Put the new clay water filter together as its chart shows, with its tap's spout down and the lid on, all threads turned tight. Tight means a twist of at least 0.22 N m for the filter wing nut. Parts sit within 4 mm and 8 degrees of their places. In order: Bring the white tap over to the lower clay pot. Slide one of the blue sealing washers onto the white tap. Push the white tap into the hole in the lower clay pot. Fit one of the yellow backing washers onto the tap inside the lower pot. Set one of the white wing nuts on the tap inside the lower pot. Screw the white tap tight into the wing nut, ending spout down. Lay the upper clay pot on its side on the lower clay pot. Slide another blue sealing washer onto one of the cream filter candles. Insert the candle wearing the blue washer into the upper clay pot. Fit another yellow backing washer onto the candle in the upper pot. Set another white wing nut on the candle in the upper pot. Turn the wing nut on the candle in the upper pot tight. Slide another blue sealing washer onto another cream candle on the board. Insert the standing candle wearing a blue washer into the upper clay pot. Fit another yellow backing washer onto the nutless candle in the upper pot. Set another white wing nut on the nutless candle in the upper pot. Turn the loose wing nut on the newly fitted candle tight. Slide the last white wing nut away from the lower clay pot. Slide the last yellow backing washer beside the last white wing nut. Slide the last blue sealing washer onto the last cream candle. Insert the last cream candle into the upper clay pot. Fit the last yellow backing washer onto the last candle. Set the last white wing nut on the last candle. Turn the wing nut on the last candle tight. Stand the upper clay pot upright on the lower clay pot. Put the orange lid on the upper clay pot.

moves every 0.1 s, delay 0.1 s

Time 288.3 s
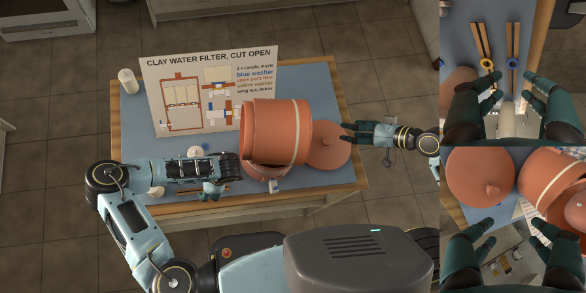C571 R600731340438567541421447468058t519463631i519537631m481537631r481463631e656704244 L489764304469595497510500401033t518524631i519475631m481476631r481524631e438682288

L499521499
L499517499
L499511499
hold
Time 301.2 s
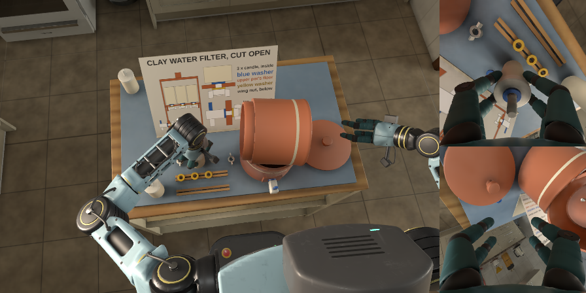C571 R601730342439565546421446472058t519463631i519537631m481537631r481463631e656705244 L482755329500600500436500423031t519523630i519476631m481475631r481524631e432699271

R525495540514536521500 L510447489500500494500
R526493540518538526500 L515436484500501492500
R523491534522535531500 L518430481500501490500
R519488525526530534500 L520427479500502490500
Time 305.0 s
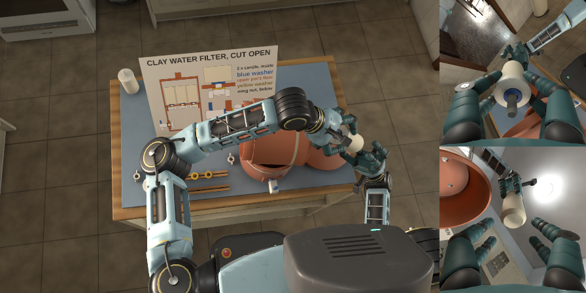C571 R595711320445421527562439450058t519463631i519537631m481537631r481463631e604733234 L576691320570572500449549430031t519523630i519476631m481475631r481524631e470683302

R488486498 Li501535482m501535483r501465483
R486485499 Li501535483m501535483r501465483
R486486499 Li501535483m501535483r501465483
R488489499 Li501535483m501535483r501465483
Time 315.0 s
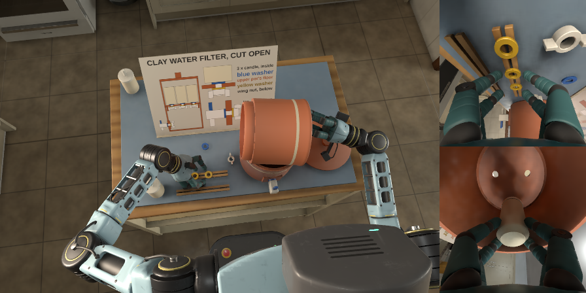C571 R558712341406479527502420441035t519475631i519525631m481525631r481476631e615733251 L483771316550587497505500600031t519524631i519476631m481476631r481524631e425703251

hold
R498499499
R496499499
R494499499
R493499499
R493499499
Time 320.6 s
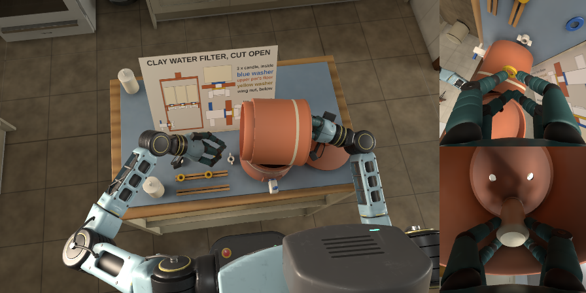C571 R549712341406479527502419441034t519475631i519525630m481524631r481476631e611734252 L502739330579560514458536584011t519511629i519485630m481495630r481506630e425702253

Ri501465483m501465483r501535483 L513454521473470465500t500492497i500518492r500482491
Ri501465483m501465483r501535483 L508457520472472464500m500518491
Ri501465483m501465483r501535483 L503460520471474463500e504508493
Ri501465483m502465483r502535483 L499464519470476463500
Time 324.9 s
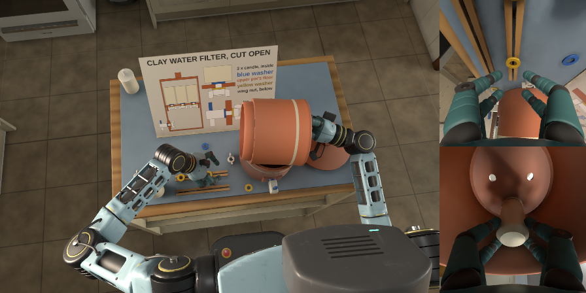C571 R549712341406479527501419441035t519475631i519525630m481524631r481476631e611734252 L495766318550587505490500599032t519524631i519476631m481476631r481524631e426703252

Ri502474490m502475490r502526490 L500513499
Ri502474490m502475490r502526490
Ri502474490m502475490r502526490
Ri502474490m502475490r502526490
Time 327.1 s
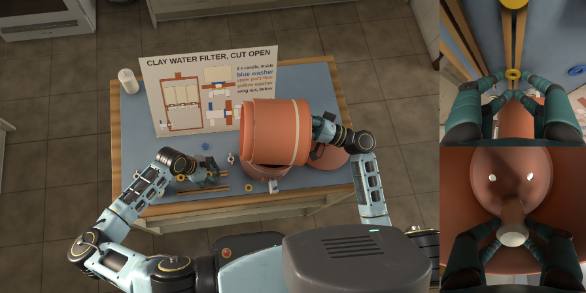C571 R549712341406479527501419441035t519475631i519525630m481524631r481476631e611734252 L495771318550587505490500600024t519520632i519480632m481494632r481509631e427705253

Ri502474490m502475490r502526490 Lt500489496i500516494m500514492r500487493
Ri502474490m502475490r502526490 L501499499t500485494i500521491m500520488r500482489
Ri502474490m502475490r502526490 L501498499t500490497i500515495m500513493r500488493
Ri502474490m502475490r502526490 L501496499t500495499i500509498m500508497r500493497
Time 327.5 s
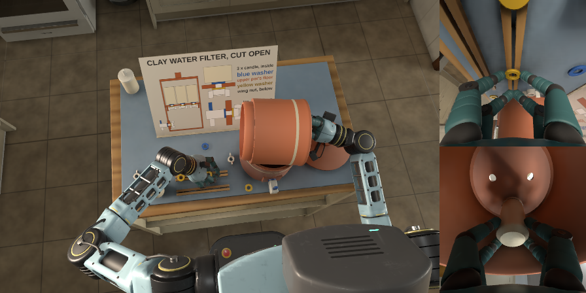C571 R549712342406479527501419441035t519475631i519525630m481524631r481476631e611734252 L495771318550587505490500600019t519517630i519482630m481496631r481507631e427705253

Ri502474490m502475490r502526490 L500491499
Ri502474490m502475490r502526490 L500487499m500508496
Ri502474490m502475490r502526490 L500485499
Ri502474490m502475490r502526490 L500487499
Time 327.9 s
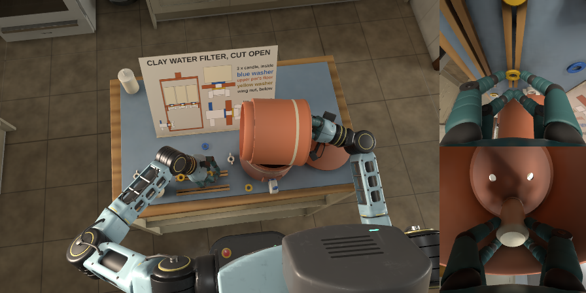C571 R549712342406479527501419441035t519475631i519525630m481524631r481476631e611734252 L495769318550587505491500600020t519518631i519482631m481496631r481507631e426705252

Ri502474490m502475490r502526490 L500490499
Ri502474490m502475490r502526490
Ri502474490m502475490r502526490
Ri502474490m502475490r502526490
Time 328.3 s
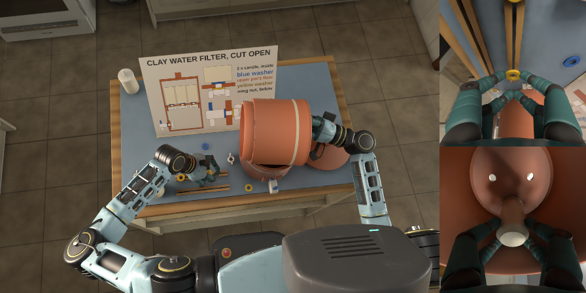C571 R549712342406479527501419441035t519475631i519525630m481524631r481476631e611734252 L495766317550587505490500600020t519518631i519482631m481496631r481508631e426703252

Ri502474490m502475490r502526490
Ri502474490m502475490r502526490
Ri502474490m502475490r502526490 L501498500501497500500
Ri502474490m502475490r502526490 L502494502503492499500
Ri502474490m502475490r502526490 L503486505506483497500
Ri502474490m502475490r502526490 L503478508510473495500
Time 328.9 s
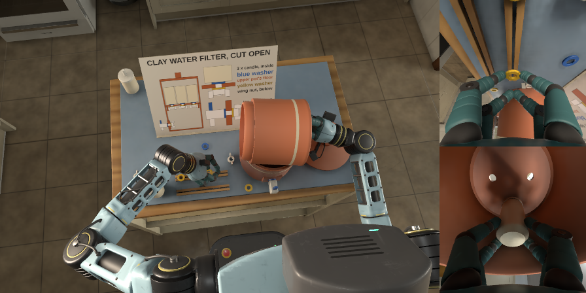C571 R549712342406479527501419441035t519475631i519525630m481524631r481476631e611734252 L495765318550586507488499599020t519518631i519482631m481496631r481508631e425703252

Ri502474490m502475490r502526490 L505471510514464491500
Ri502474490m502475490r502526490 L506465512517460486500
Ri502474490m502475490r502526490 L508462513519459480500t500493498i500511496m500510495r500490495
Ri502474490m502475490r502526490 L510461513520462474500t500492497i500513495m500512494r500488494
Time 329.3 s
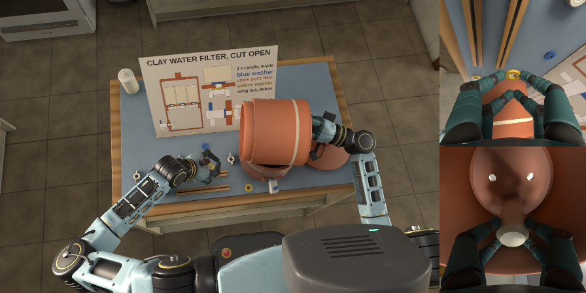C571 R549712341406479527502420441035t519475631i519525630m481524631r481476631e611734252 L496757322549580535454489588020t519518631i519482631m481496631r481508631e421699245

Ri502474490m503475490r503526490 L510461514521466468500t500491497i500515494m500513493r500487493e512521456
Ri502474490m503475490r503526490 L510461514522472463500t500489496i500517493m500515491r500485492e526535449
Ri502474490m503475490r503526490 L506462515522478460500t500488495i500518492m500517490r500483491
Ri503474490m503475490r503526490 L504464515521485457500i500519492m500518490
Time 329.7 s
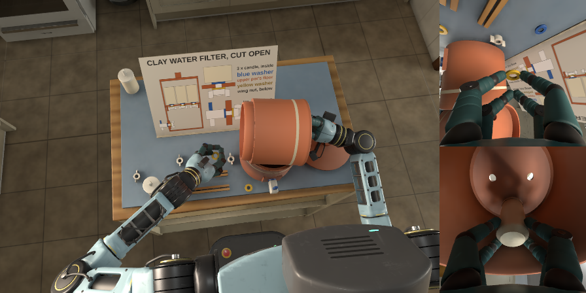C571 R549712342406479527502420441035t519475631i519525630m481524631r481476631e611734252 L500744328550553569421494561019t519518631i519482631m481496630r481507630e423703232

Ri503474490m503475490r503526490 L503465516519493455500
Ri503474490m503475490r503526490 L504465517517502454500
Ri503474490m503475490r503526490 L505464519514512454500
Ri503474490m503475490r503526490 L503463520510520456500
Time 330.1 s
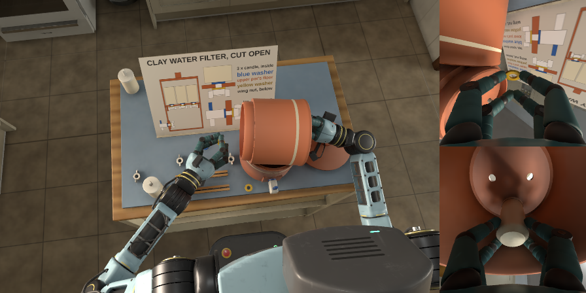C571 R549712341406479527501420441035t519475631i519525630m481524631r481476631e611734252 L502731333557511581419522554019t519517630i519482631m481496630r481507630e431712224

Ri503474490m503475490r503526490 L502463520505529461500
Ri503474490m503475490r503526490 L501463520501536466500
Ri503474490m503475490r503526490 L503464519497540473500
Ri503474490m503475490r503526490 L507466518494541480500
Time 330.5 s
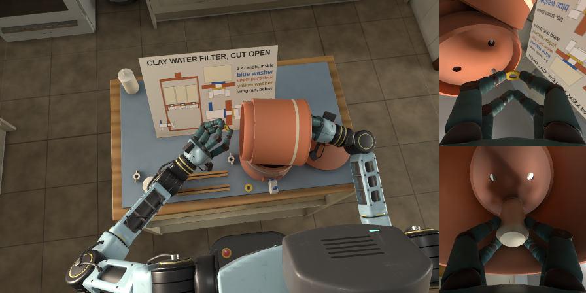C571 R549712342406479527501419441035t519475631i519525630m481524631r481476631e611734252 L504719340573474564452548574019t519517630i519482631m481496630r481507630e426707243

Ri503474490m503475490r503526490 L511471515493535487500
Ri503474490m503475490r503526490 L516479510494526492500
Ri503474490m503475490r503526490 L517488505496515496500
Ri503474490m503475490r503526490 L516494502t500490497i500516494m500515492r500485493
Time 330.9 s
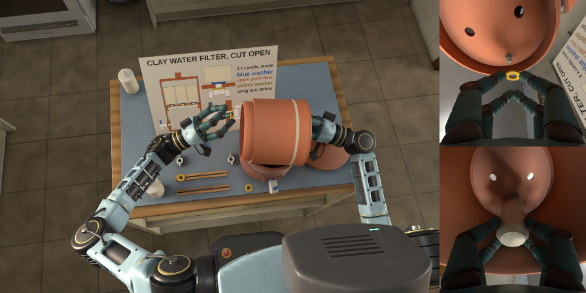C571 R549712342406479527501419441035t519475631i519525630m481524631r481476631e611734252 L507709344586462533494558581019t519517630i519482631m481496630r481507630e429704260

Ri503474490m503475490r503526490 L511497500t500494499i500511497m500509496r500491496
Ri503474490m503475490r503526490 Lt500496499i500509497m500507497r500493497
Ri503474490m503475490r503526490
Ri503474490m503475490r503526490 Lt500494498
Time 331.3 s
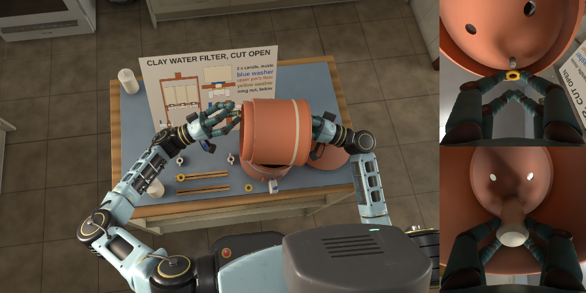C571 R549712341406479527501419441035t519475631i519525630m481524631r481476631e611734251 L511708345587461529500560580020t519518631i519482631m481496631r481507631e431705264

Ri503474490m503475490r503526490 Li500508497
Ri503474490m503475490r503526490
Ri503474490m503475490r503526490 L501500499
Ri503474490m503475490r503526490 L505500498
Ri503474490m503475490r503526490 L509500498
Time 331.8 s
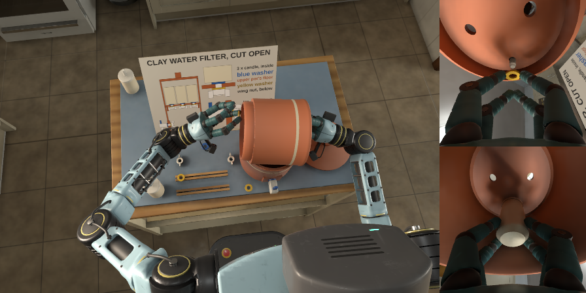C571 R549712342406479527501419441035t519475631i519525630m481524631r481476631e611734252 L511708345587461529500560580020t519518631i519482631m481496631r481507631e431705264

Ri503474490m503475490r503526490 L513499498
Ri503474490m503475490r503526490 L516499498
Ri503474490m503475490r503526490 L516499498
Ri503474490m503475490r503526490 L514500498
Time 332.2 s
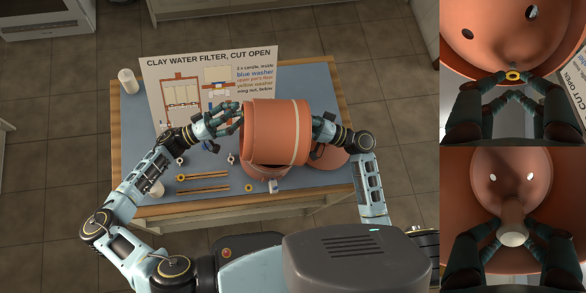C571 R549712342406479527501419441035t519475631i519525630m481524631r481476631e611734252 L514708345587461529500559580020t519518631i519482631m481496631r481507631e432706264

Ri503474490m503475490r503526490
Rt499517495i503473489m503473489r503528488 Li500510496m500509495r500492496
Rt499520494i503469486m503470486r503531486 Lt500493498i500512496m500511495r500490496
Rt499522493i502466484m502467484r502534484 Lt500491497i500514495m500513493r500488494
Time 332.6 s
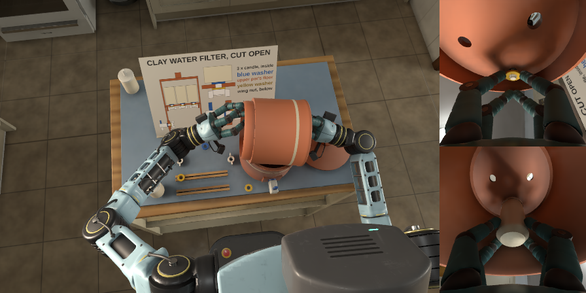C571 R549712342406479527501419441035t519475631i519525630m481524631r481476631e612734251 L517708345587461529500560580020t519518631i519482631m481495631r481507630e433707265

Rt499523492i502465483m502465483r502535482 Lt500490496i500516494m500515492r500487493
Ri502465483m502466483r502535482 Lt500489496i500517493m500517491r500485492
Ri502465483m502466483r502535482 L501498498t500488495i500519492m500518490r500483491
Ri502465483m502466483r502535483 L498498499t500488496
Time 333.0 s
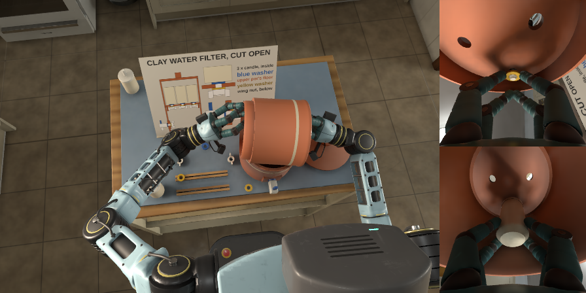C571 R549712342406479527501419441034t519475631i519525630m481524630r481476631e612734251 L517708345587461529500560580019t519517630i519482631m481496630r481506630e434707265

Ri502465483m502466483r502535483 L493498499
Ri502465483m502466483r502535483 L488498499
Rt499518495i503471487m503471488r503529487 L484499499t500491497i500514495m500513493r500488494
Rt499515496i503475490m503475490r503525490 L484499499t500495499i500508498m500508497r500494498
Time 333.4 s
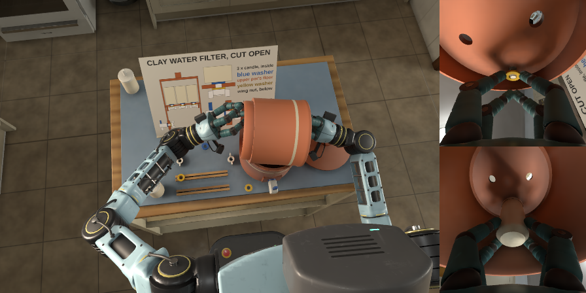C571 R549712342406479527501419441034t519475631i519525630m481524630r481476631e611734251 L516708345587461529500560580019t519517630i519482631m481496630r481506630e433706264

Rt499516496i503474490m503475490r503526490 L488499499
Ri503474490m503475490r503526490 L493499499i500509497r500493497
Ri503475490m503475490r503526490 Lm500508496
Ri503475490m503475490r503526490
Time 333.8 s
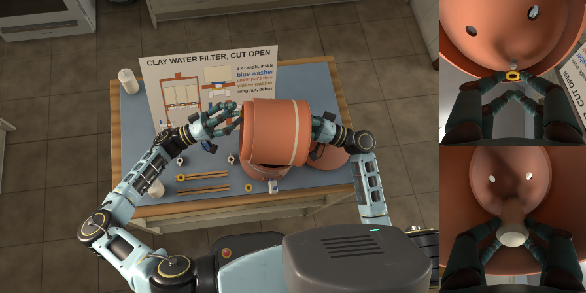C571 R549712341406479527501419441035t519474631i519525630m481524630r481475631e611734252 L512708345587461529500560580020t519518631i519482631m481496631r481508631e431705263

Ri503475490m503475490r503526489
Ri503475490m503475490r503526489 L500499499
Ri503475490m503475490r503526490
Ri503475490m503475490r503526489 L500499499504501500500
Ri503475490m503475490r503526489 L499499499508501500500
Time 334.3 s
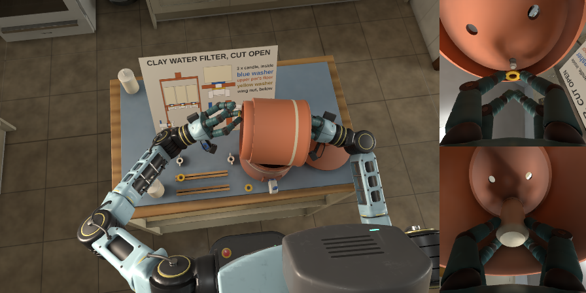C571 R549712342406479527502419441035t519474631i519525630m481524630r481475631e611734252 L511707345587461529500559580020t519518631i519482631m481496631r481508631e431705263

Ri503475490m503475490r503526489 L499499499516501499500
Ri503475490m503475490r503526489 L499499499521501499500
Ri503475490m503475490r503526489 L499499498522501498500
Ri503475490m503475491r503526490 L499499498518501499500
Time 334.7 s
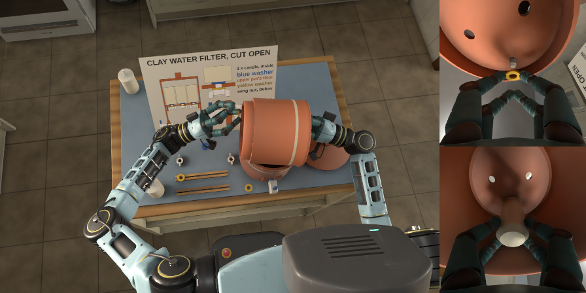C571 R549712341406479527501419441035t519474631i519525630m481524630r481475631e611734252 L511707345587456521501545589020t519518631i519482631m481496631r481508631e434706266

Ri503475490m503475491r503526490 L499499498512501499500
Ri503475490m503475490r503526489 L500499498
Ri503475490m503475490r503526490
Ri503475490m503475490r503526490
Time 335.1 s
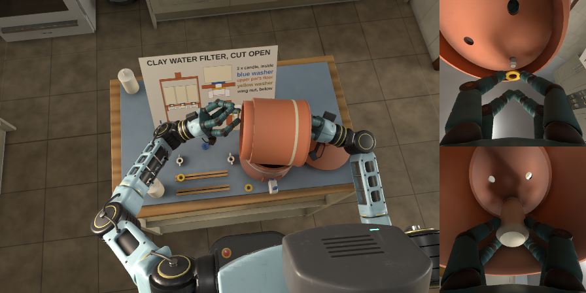C571 R549712342406479527502419441035t519474631i519525630m481524630r481475631e611734252 L511707344587453514503533594020t519518631i519482631m481496631r481508631e437708268

Ri503475490m503475490r503526490
Ri503475490m503475490r503526489
Ri503475490m503475490r503526489 L502499499
Ri503475490m503475490r503526490 L505499499
Ri503475490m503475490r503526490 L510499499
Ri503475490m503475490r503526490 L515500499
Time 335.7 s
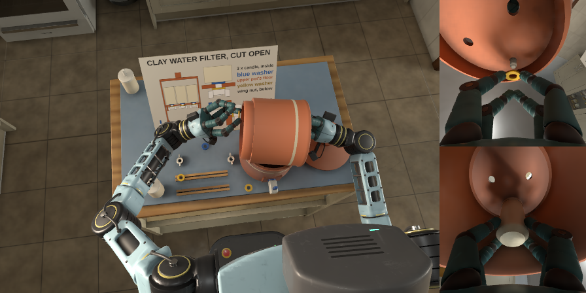C571 R549712342406479527502419441035t519474631i519525630m481524630r481475631e611734251 L511707344587453514503533595020t519518631i519482631m481496631r481508631e438708269

Ri503475490m503475490r503526489 L517500499
Ri503475490m503475490r503526489 L516500498
Ri503475490m503475490r503526490 L513499498
Ri503475490m503475491r503526490
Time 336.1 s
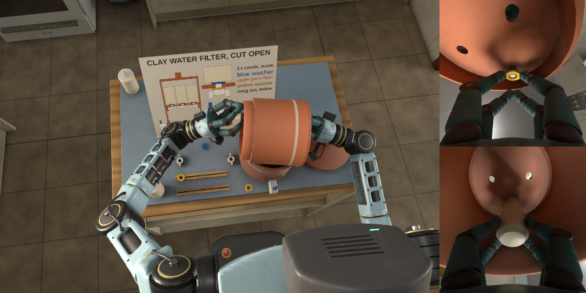C571 R549712342406479527502419441035t519474631i519525630m481524630r481475631e611734252 L516707344587453514503532595020t519518631i519482631m481496631r481508631e440709270

Rt499518495i503473489m503474489r503528489 Lt500494498i499510497m500509496r500492497
Rt499520494i503470487m503470487r503531486 Lt500493497i499512496m500511494r500490496
Rt499522492i503466484m503467484r503534483 Lt500491497i499514495m500513493r500489495
Rt499523492i503465483m503466483r503536482 Lt500490497i499516494m500515492r500487494
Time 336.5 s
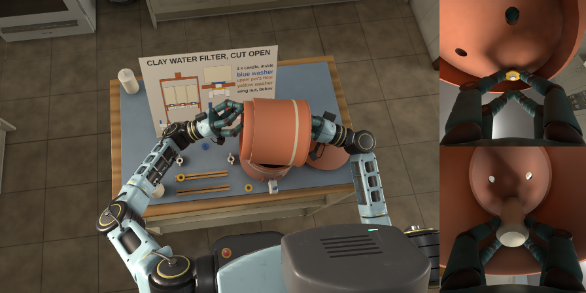C571 R549712342406479527501419441034t519475631i519525630m481524630r481476631e611734251 L517707344587452514503533594020t519518631i519482631m481495631r481506630e440710270

Ri503465483m503466483r503535483 Lt500489496i499519492m500517490r500484492
Ri503465482m503466483r503535482 L501498499t500488496i499520492m500518490
Ri503465482m503466483r503535482 L497498499i499519492
Ri503465483m503466483r503535483 L491498499i499519492
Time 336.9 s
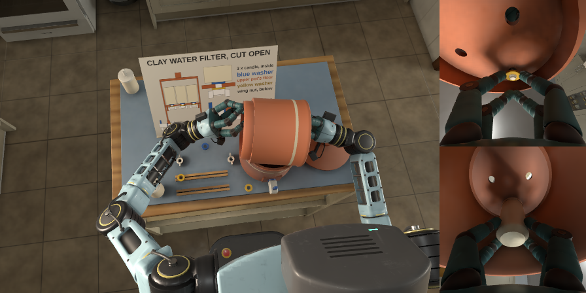C571 R549712342406479527501419441034t519475631i519525630m481524630r481476630e611734251 L517707344587453514503533594019t519517631i519482631m481496630r481506630e440710270

Rt499521493i503467484m503467484r503534484 L486498499t500489496i499517493m500516491r500485493
Rt499515496i503475490m503476490r503526490 L484499499t500493498i499511496m500510495r500491496
Ri503475490m503476490r503526490 L485499499t500495499i499508498m500508497r500493498
Rt499516496i503475490m503475490r503526490 L490499499i499509497r500493497
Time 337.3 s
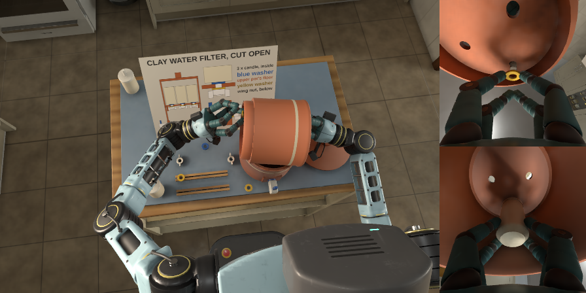C571 R549712342406479527501419441034t519475631i519525630m481524630r481476631e611734252 L513707344587453514503533594019t519517631i519482631m481496630r481507630e439709269

Ri503475490m503475490r503526490 Li499509497
Ri503475490m503475491r503526490 Li499509497m500508496
Ri503475490m503475491r503526490
Ri503475490m503475491r503526490
Ri503475490m503475491r503526490
Ri503475490m503475490r503526490
Ri503475490m503475490r503526490
Ri503475490m503475490r503526490 L499500498
Ri503475490m503475491r503526490 L499500498500500501500
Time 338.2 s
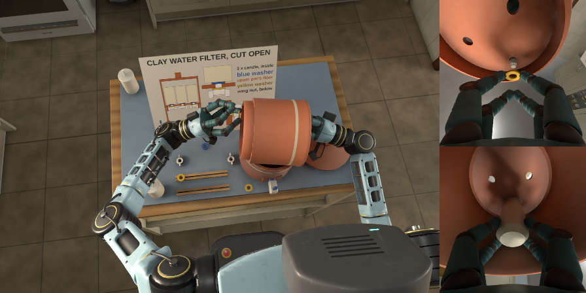C571 R549712342406479527501419441034t519475631i519525630m481524630r481475631e611734251 L511707344587453514503533595020t519518631i519482631m481495631r481507631e438708269

Ri503475490m503475491r503526490 L498500498
Ri503475490m503475490r503526490
Ri503475490m503475490r503526490
Ri503475490m503475490r503526490
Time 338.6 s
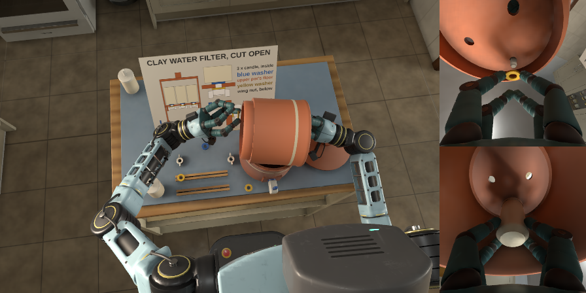C571 R549712342406479527501419441034t519475631i519525630m481524630r481475631e611734251 L511707344587454514503533594020t519518631i519482631m481495631r481507631e437708268

Ri503475490m503475490r503526490
Ri503475490m503475490r503526490
Ri503475490m503475490r503526490
Ri503475490m503475490r503526490 L504500499
Ri503475490m503475490r503526490 L508500499i499509497
Ri503475490m503475490r503526490 L513500499i499509497
Ri503475490m503475490r503526490 L516500499i499509497
Ri503475490m503475490r503526490 L516500498i499509497
